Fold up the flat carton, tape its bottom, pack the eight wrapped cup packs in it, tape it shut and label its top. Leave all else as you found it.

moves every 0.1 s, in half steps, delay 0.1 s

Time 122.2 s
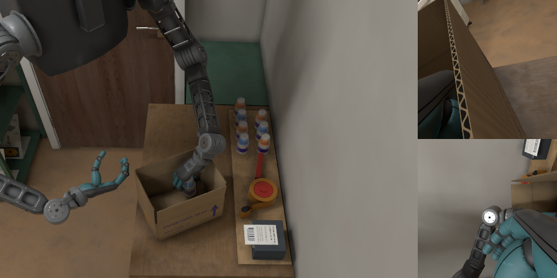C549 R436752444523455586589546500052t515513624i521581626m504581625r488581622e325725427 L491826477506599513587488548049t515485625i521422625m504421626r488422622e491741559

L500466500
L500432500
L502396500
L502376502
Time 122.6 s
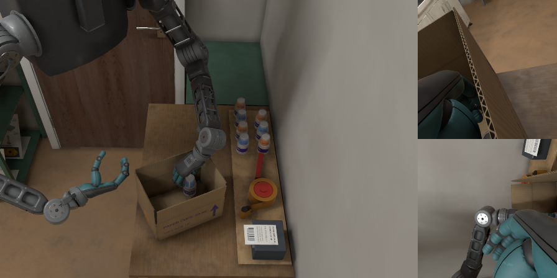C549 R436752444523455586589546500052t515513624i521581626m504581625r488581622e325725427 L491817477507599513587488548048t515485625i521422625m504421626r488422622e493740561

L508368511500496500500
L514372528500490500500t500504500i500495500m500496500r500495500
L524382554500480500500e520470574
L535400576500470498500
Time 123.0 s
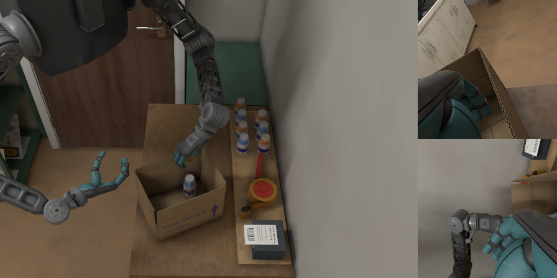C549 R436752444523455586589546500052t515513624i521581626m504581625r488581622e325725427 L493791480506599513584488552052t515486625i521420625m504419626r488419622e499736570

L548440600499454496500r500499500
L560476614495442493500
L561498620495440491500
L560504616496442489500
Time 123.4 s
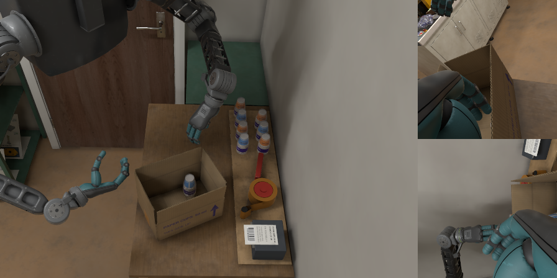C549 R436752444523455586589546500052t515513624i521581626m504581625r488581622e325725427 L503780501505599512562487578056t515489625i521418625m504417626r488417622e499725595

L552504601495448491500
L544502585495454493500
L540502574495460493500
L542504583495456491500e417480559
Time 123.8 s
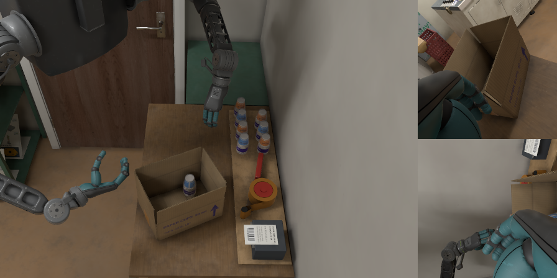C549 R436752444523455586589546500052t515513624i521581626m504581625r488581622e325725427 L513780520506599511530488595056t515489625i521417625m504417626r488417622e495706617

L552506603495448491500e369514556
L555508619495438491500e354518547
L562506626496436489500e364512531
L564504629496436487500e354540503
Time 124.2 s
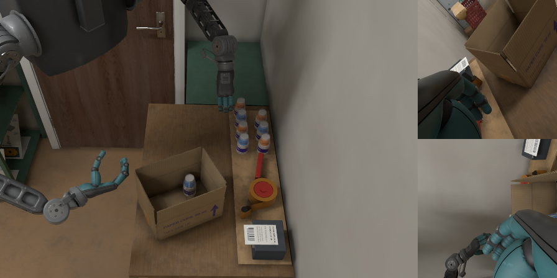C549 R436752444523455586589546500052t515513624i521581626m504581625r488581622e325725427 L525781540508599509492492599056t515489625i521417625m504417626r488417622e475704628

L562504628496436489500e347578466
L559518624495434491500e371588443
L556540615495436491500e415570443
L550568598497440493500
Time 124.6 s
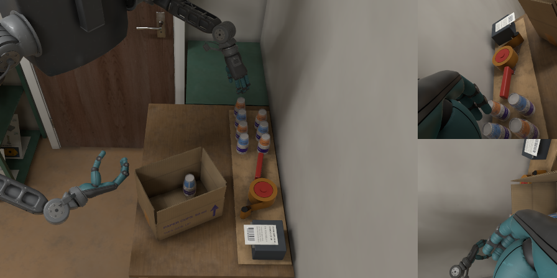C549 R436752444523455586589546500052t515513624i521581626m504581625r488581622e325725427 L538783565511599509448497586056t515489625i521417625m504417626r488417622e447715625

L539598578499448496500
L530620557500456498500
L524630546500460498500
L518604531500470500500
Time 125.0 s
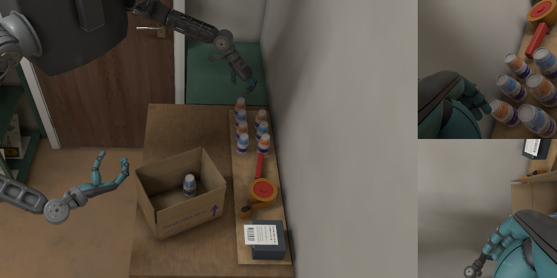C549 R436752444523455586589546500052t515513624i521581626m504581625r488581622e325725427 L546803581510599512422500563056t515489625i521417625m504417626r488417622e441726615

L506558511
hold
hold
hold
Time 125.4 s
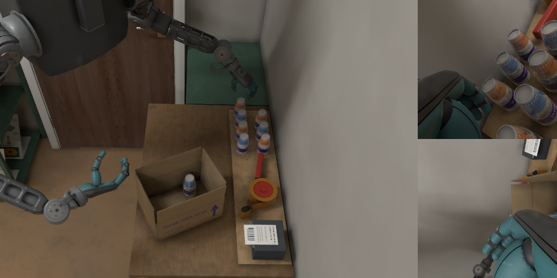C549 R436752444523455586589546500052t515513624i521581626m504581625r488581622e325725427 L548813584508599513416500555056t515489625i521417625m504417626r488417622e443732609

hold
hold
L500502498
hold
hold
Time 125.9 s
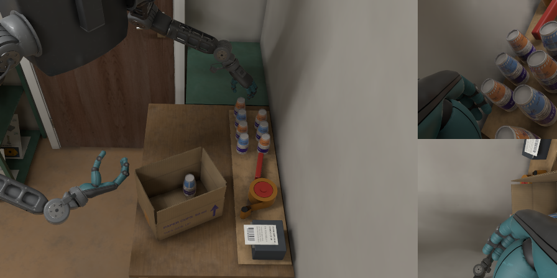C549 R436752444523455586589546500052t515513624i521581626m504581625r488581622e325725427 L548813584508599513416500555056t515489625i521417625m504417626r488417622e443732608

hold
L501524496
L499550492
L497562493500498500500
L498556498t500494500i500506500m500506500r500506500
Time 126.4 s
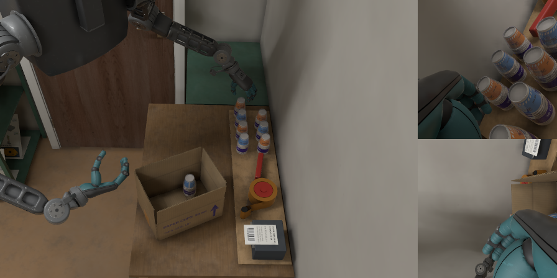C549 R436752444523455586589546500052t515513624i521581626m504581625r488581622e325725427 L548818583508599513416500555056t515489625i521417625m504417626r488417622e444734607

L500536500t500488500i500512500m500512500r500512500
L500518500t500488500i500512500m500512500r500512500
Lt500489500i500512500m500512500r500512500
Lt500501500i500502500m501501500r500505500
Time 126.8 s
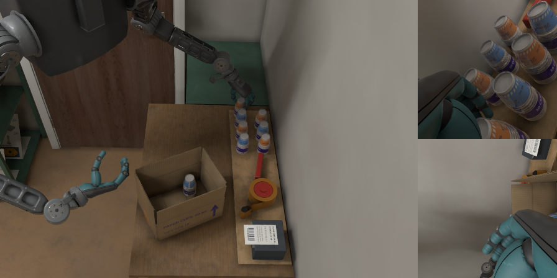C549 R436752444523455586589546500052t515513624i521581626m504581625r488581622e325725427 L548826582508599513416500554038t515480625i521427625m503427626r488427622e447735605

Lt500496499m501501499r500503500
Lt501490498i499502499m501501499
Lt501487497i499504499m500503499
L500496500i499505499m500504499
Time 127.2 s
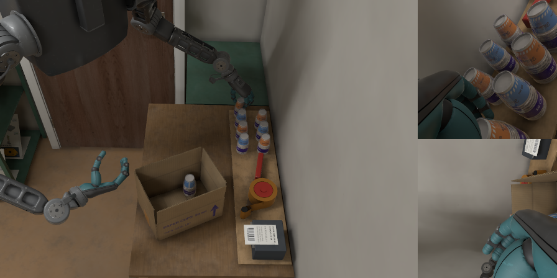C549 R436752444523455586589546500052t515513624i521581626m504581625r488581622e325725427 L548826582508599513416500554037t515480625i522429626m504428626r488433622e447735605

L500466500t500488498i500508499m500506499r500502500e484498500
L500428500m500507498
L502390498
L501368496500502500500
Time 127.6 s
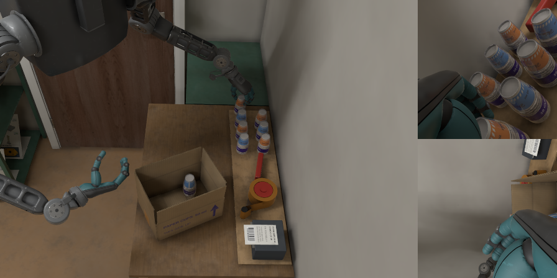C549 R436752444523455586589546500052t515513624i521581626m504581625r488581622e325725427 L547820582508599513416500554035t515479624i521429626m504428626r488434622e444735605

L496358485500514500500
L490360472502526500500
L484364455502538502500e508444556
L479374436501548504500
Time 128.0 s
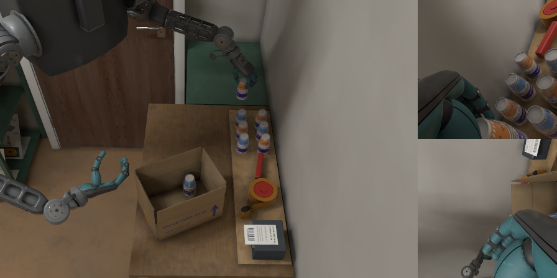C549 R436752444523455586589546500052t515513624i521581626m504581625r488581622e325725427 L546792580510599513421500561035t515479625i522430626m504428626r488435622e439726614

L468396413501554504500
L461424393504554503500
L451460376504552503500
L451486368504548501500
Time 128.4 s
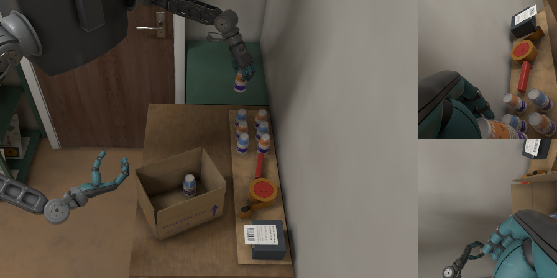C549 R436752444523455586589546500052t515513624i521581626m504581625r488581622e325725427 L540770564512599511447497585035t515479625i522430626m504428626r488435622e445717623

L449500365502544500500
L449502363502542500500
L449504363502542502500
L449504363502542502500e599528462
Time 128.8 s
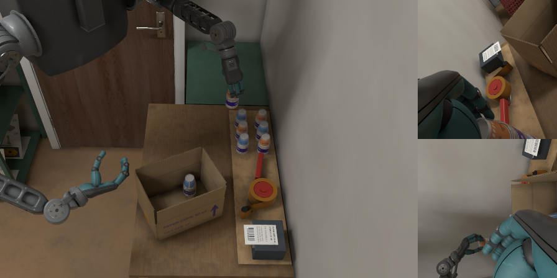C549 R436752444523455586589546500052t515513624i521581626m504581625r488581622e325725427 L529768537516598510476494597035t515479625i522430626m504428626r488435622e458718623

L449504365504542503500e599536446
L449504365502542500500e596542427
L451504366502542500500e586548409
L449504365502542502500e570554391
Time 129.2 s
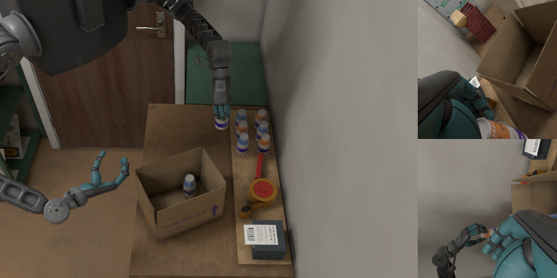C549 R436752444523455586589546500052t515513624i521581626m504581625r488581622e325725427 L519769509518598507506491599035t515479625i522430626m504428626r488435622e478725612

L447504363502542502500e556554377
L447504363502544502500e544550367
L447504363502544500500e535540360
L452502372502540500500e526528364
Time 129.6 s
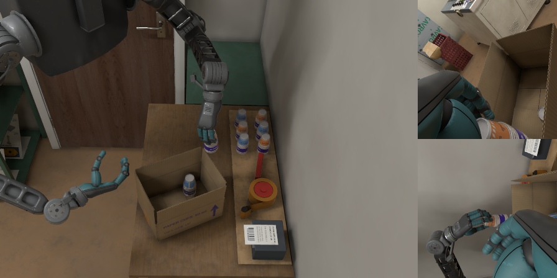C549 R436752444523455586589546500052t515513624i521581626m504581625r488581622e325725427 L508770482519598504535489593035t515479625i522430626m504428626r488435622e491735588

L468500416502526500500
hold
hold
L502500502
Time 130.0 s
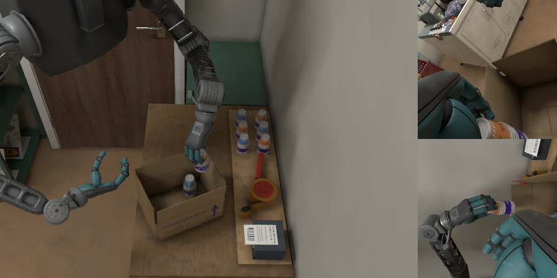C549 R436752444523455586589546500052t515513624i521581626m504581625r488581622e325725427 L501770464520598502553487584035t515479625i522430626m504428626r488435622e494739569

L500506498
L502544498
L500586500
L500616500t501487497i499506498m500505499
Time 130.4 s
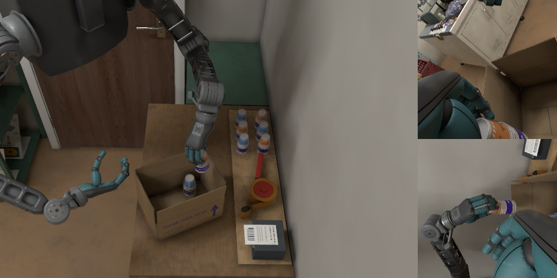C549 R436752444523455586589546500052t515513624i521581626m504581625r488581622e325725427 L501773464520598502553488584035t515479625i522430626m504428626r488435622e493739569

L500628500
L500634502
L498634502
L500630502e471516478
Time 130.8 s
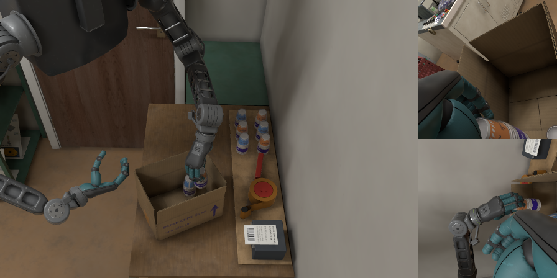C549 R436752444523455586589546500052t515513624i521581626m504581625r488581622e325725427 L501798464520598502553487584035t515479624i521429625m503428626r488435622e488742569

L500620500e474516472
L500590502
L500556500
L502530500
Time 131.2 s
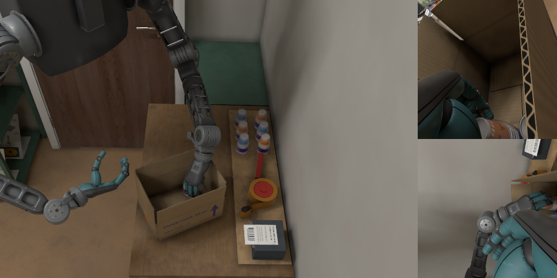C549 R436752444523455586589546500052t515513624i521581626m504581625r488581622e325725427 L501822465520598502553487584035t515479624i521429625m503428626r488435622e483745565

L500518500t501491499i500505499m501504499
Lt500497500i500501500m500501500
L498506502t500501500i500498500m500498500r500499500
Lt500502499i500495500m500496500r500496500
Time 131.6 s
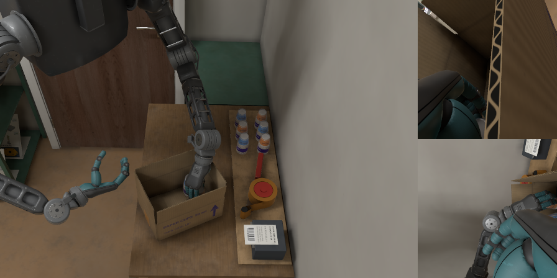C549 R436752444523455586589546500052t515513624i521581626m504581625r488581622e325725427 L501826464520598502553488584036t515481624i521430625m504429625r488435622e483745563

Lt500503499i500494500m500494500r500494500
Lt500504500i500494500m500493500r500489500
Lt500503501m500496500r500490500
Lt500501501
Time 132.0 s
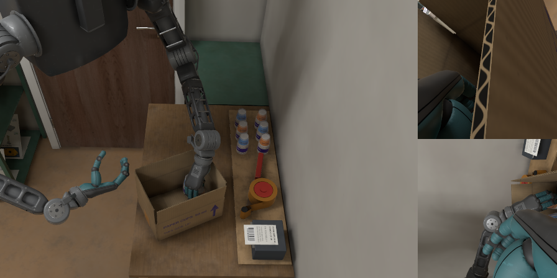C549 R436752444523455586589546500052t515513624i521581626m504581625r488581622e325725427 L501827464520598502553488584045t515484624i521424625m503423626r488428622e483745563

hold
Lm501501500
L500498502
hold
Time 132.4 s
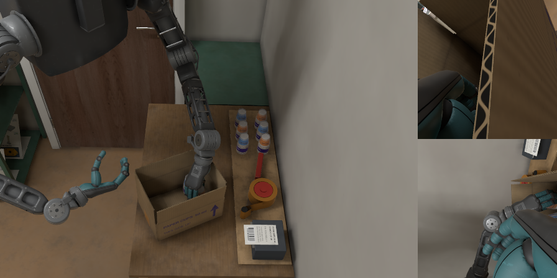C549 R436752444523455586589546500052t515513624i521581626m504581625r488581622e325725427 L501826464520598502553488584048t515485625i521422625m504421626r488422622e483745563

L500500502
hold
hold
L500466500
L500430500
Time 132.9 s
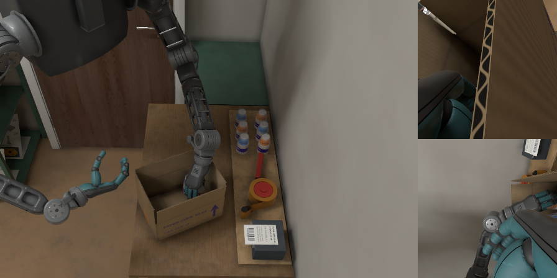C549 R436752444523455586589546500052t515513624i521581626m504581625r488581622e325725427 L501826465520598502553488584048t515485625i521422625m504422626r488422622e483745563

L502392498
L502376500
L508366511500496500500
L518370527500492500500t500504500i500496501m500496500r500495500e521482539
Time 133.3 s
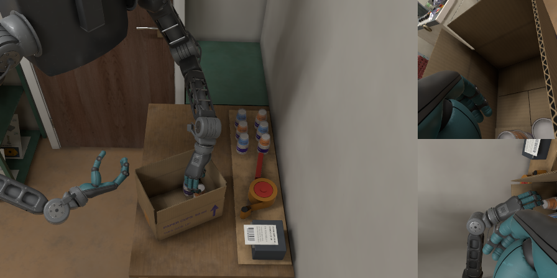C549 R436752444523455586589546500052t515513624i521581626m504581625r488581622e325725427 L501807465520598502553488584048t515485625i521422625m504422626r488422622e486743569

L533384551500486502500
L546404571500478502500
L563442596498468502500i500499500r500499500
L571476609496460501500
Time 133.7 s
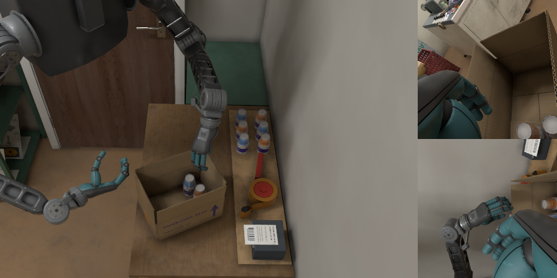C549 R436752444523455586589546500052t515513624i521581626m504581625r488581622e325725427 L507783474519598503544489589055t515488625i521418626m504418626r488417622e491738580

L576498616496456501500e473460601
L576502614496456501500e466460592
L576504614496456501500e464460582
L578504616496456501500e461460573
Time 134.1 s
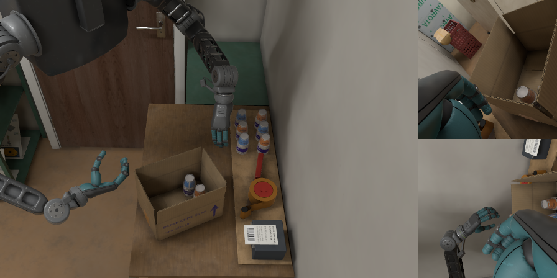C549 R436752444523455586589546500052t515513624i521581626m504581625r488581622e325725427 L522781496517598505517492598056t515489625i521418626m504418626r487417622e487730600

L578504616496456501500e457466560
L576504614496454501500
L576504614496454501500
L576504614496456499500
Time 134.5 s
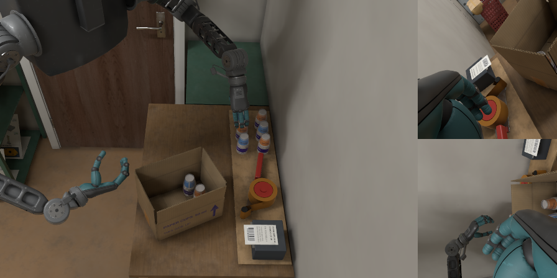C549 R436752444523455586589546500052t515513624i521581626m504581625r488581622e325725427 L538781520513599506485496599056t515489625i521418626m504418626r487417622e479723613

L578504616496456499500
L576508616496456499500
L573526610496456501500
L568548603498456502500
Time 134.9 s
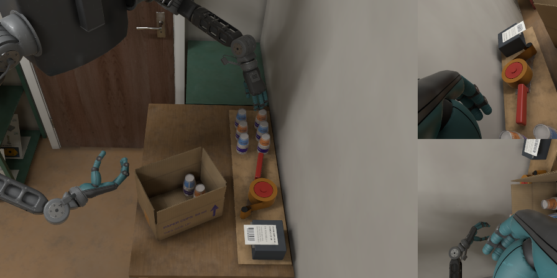C549 R436752444523455586589546500052t515513624i521581626m504581625r488581622e325725427 L554782543510599506455499589056t515489625i521418626m504418626r487417622e471720618

L558580585498460500500
L545604569500466498500
L535622552500470498500
L528620541500476500500
